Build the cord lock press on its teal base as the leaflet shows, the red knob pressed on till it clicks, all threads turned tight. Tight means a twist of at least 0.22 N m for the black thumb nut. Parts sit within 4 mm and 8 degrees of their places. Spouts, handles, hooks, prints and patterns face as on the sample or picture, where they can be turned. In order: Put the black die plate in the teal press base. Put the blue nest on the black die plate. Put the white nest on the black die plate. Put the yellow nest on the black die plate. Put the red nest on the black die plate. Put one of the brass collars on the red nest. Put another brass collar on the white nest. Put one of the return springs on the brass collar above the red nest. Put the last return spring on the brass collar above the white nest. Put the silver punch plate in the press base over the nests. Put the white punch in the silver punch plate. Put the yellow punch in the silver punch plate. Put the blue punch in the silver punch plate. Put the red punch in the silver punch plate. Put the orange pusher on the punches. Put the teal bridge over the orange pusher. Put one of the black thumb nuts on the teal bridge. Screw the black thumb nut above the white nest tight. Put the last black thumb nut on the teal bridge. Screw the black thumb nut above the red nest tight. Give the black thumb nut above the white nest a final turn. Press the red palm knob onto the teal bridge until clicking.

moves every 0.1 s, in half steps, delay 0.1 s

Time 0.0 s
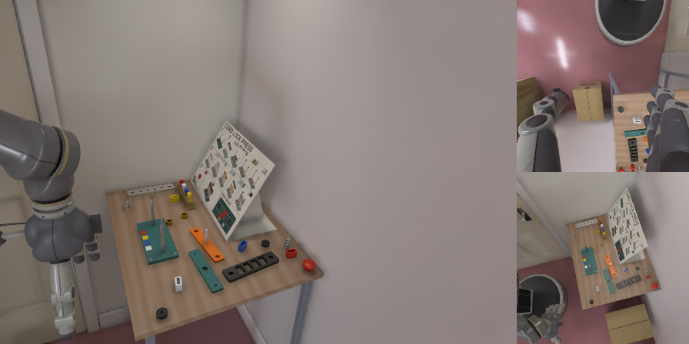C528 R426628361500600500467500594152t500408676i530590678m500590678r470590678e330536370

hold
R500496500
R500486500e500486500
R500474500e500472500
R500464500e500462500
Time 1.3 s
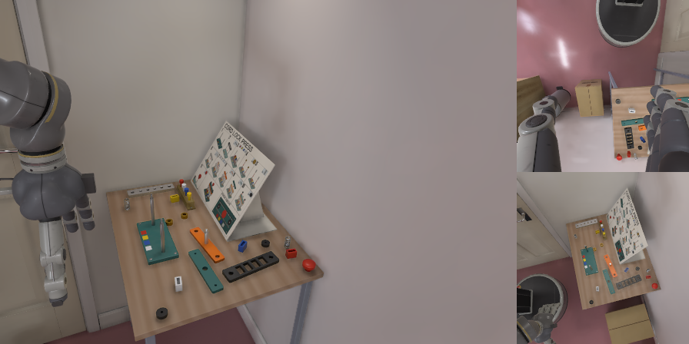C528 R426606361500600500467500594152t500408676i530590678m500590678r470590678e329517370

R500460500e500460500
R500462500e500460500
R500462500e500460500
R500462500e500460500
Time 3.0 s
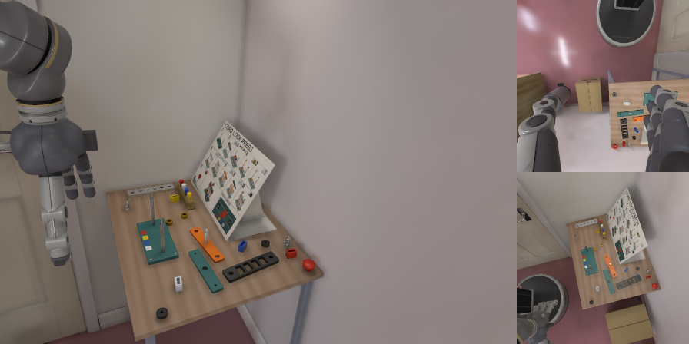C528 R429589366500600500464500593152t500408676i530590678m500590678r470590678e333498372

B545502556
B551503562
B556503569
R501500503 B559504573
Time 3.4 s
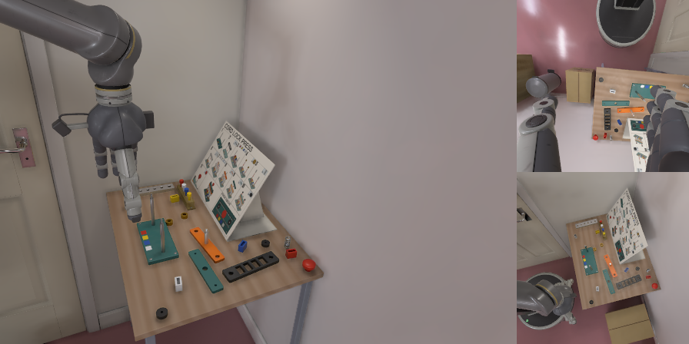C528 R445589397500600500449500586152t500408676i530590678m500590678r470590678e349498387

B560504575
B560504574
R499498502 B557504570
B553503565
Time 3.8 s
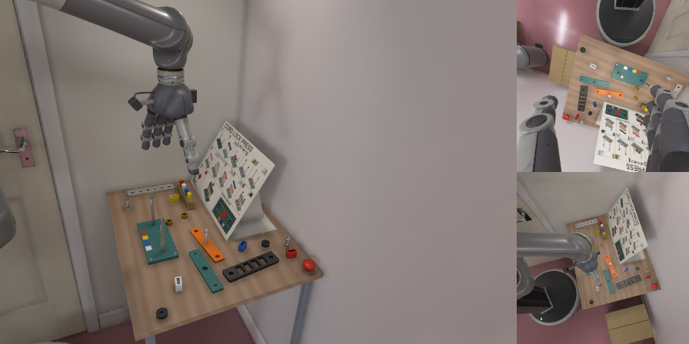C528 R458590443500600500431500572152t500408676i530590678m500590678r470590678e367498411

B547503557
B539502548
R499498496 B530502537
B520501525
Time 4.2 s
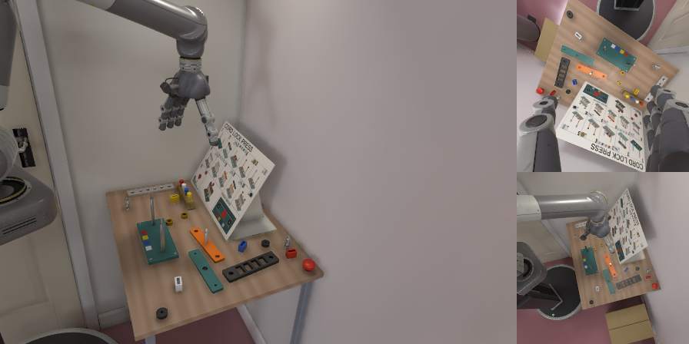C528 R461590482500600500419500559152t500408676i530590678m500590678r470590678e377498433

B510501512
R501498494
hold
R499500498
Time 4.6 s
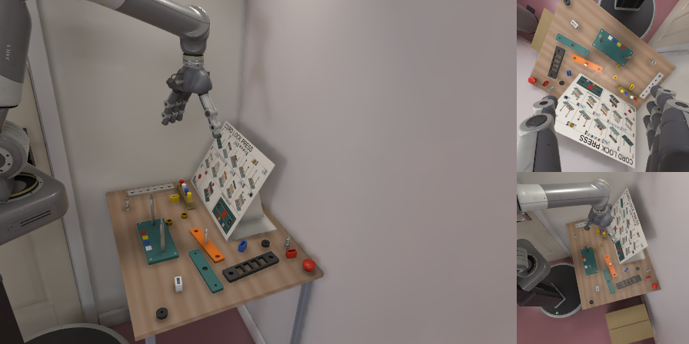C528 R461589491500600500416500555152t500408676i530590678m500590678r470590678e379498439

hold
hold
hold
B500500500
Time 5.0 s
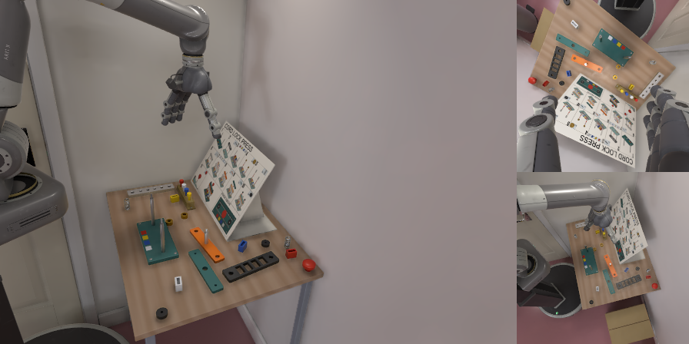C528 R460589491500600500416500555152t500408676i530590678m500590678r470590678e379498439

E490507
E465525
E432548
E402569
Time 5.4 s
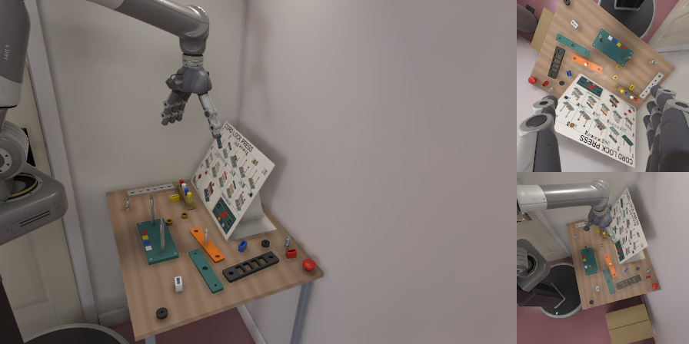C528 R460589491500600500416500555152t500408676i530590678m500590678r470590678e379498439

E387580
E391578
E413562
E447538
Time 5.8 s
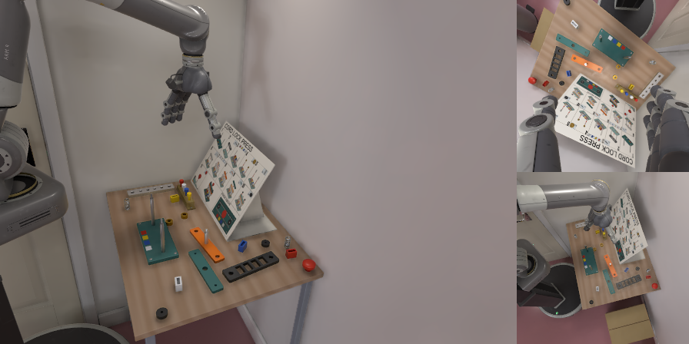C528 R460589491500600500416500555152t500408676i530590678m500590678r470590678e379498439

hold
hold
hold
hold
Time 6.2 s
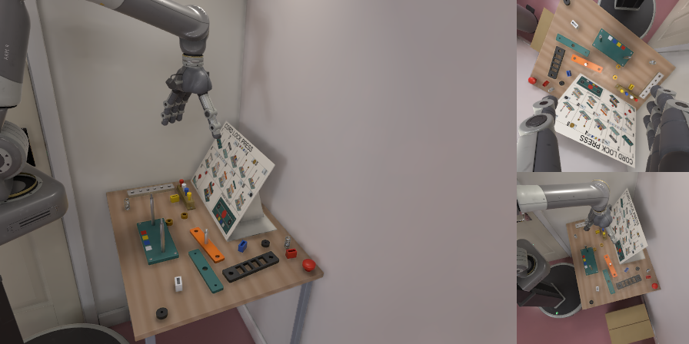C528 R460589491500600500416500555152t500408676i530590678m500590678r470590678e379498439

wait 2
Ri500501500r500501500
Ri500507497r500507497
Ri500517491r500517491
Ri500523487r500523487
Ri500517490r500517490
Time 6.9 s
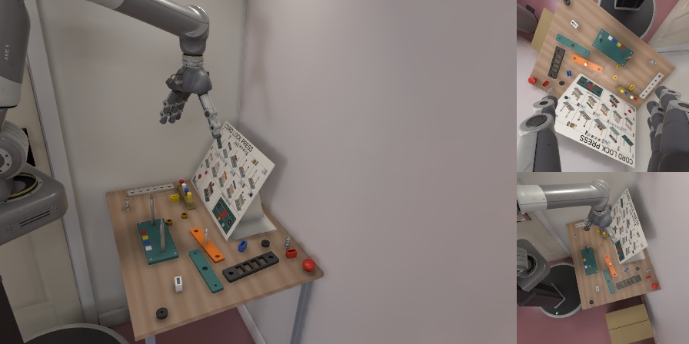C528 R460589491500600500416500555152t500408676i530601673m500590678r470601673e379498439

Ri500516489r500516489
Ri500513490r500513490
hold
hold
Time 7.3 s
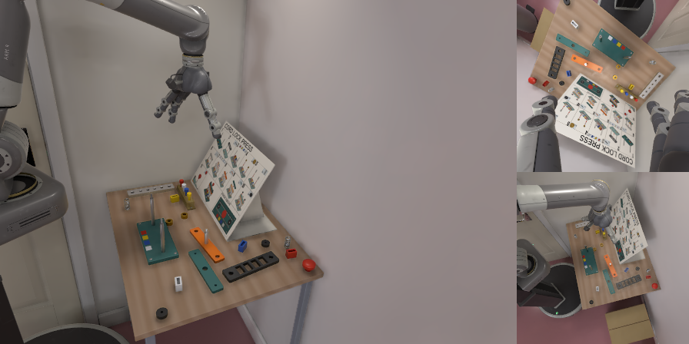C528 R460589491500600500416500555152t500407676i530622659m500590678r470622659e379498439

R503504497500506500500t500505500m500495500
R506512494500514500500t500512500m500488500
R512522487500526500500t500511500m500489500
R517532480500538500500t500510499m500490499
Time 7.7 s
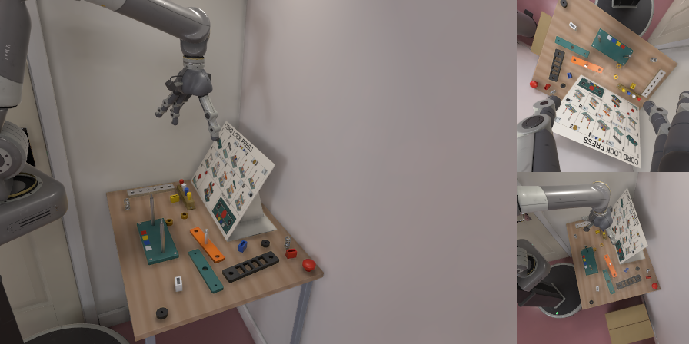C528 R461591490500600500421500561142t500415677i530624657m500581679r470624657e380498439

R523542472501550498500t500508499m500490499
R529548467501560498500t500507500m500489500
R529554467501566498500t500507500m500488500
R530556465501568498500t500507500m500487500
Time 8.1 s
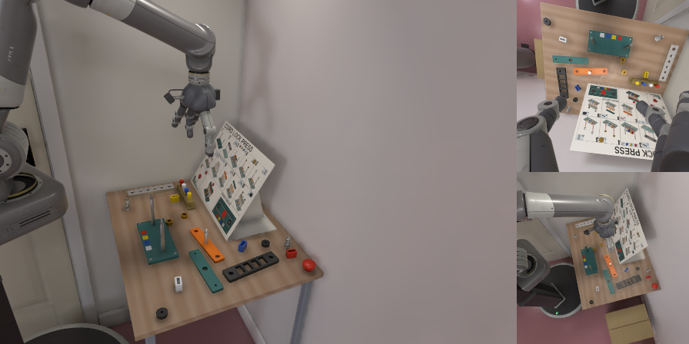C528 R467601483500600500452500588120t500425676i530624657m500568678r470624657e383499440

R530554465503568499500t500507500m500488500
R530554465503566499500t500508499m500488500
R530554465501566498500t500508500m500488500
R530554465500568500500t500509500m500488495
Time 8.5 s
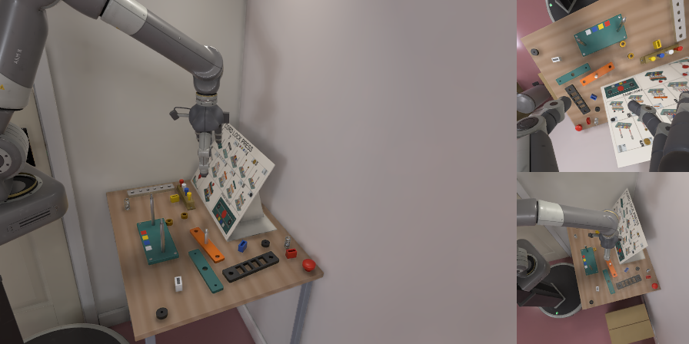C528 R473613476501600501502499600097t500433676i530624657m500553678r470624657e389501442

R530554465501568498500t500509500m500488490
R530556465501566498500t500510500m500493493
R529556467503566499500t500510499m500497495
R529554467503568499500t500510499
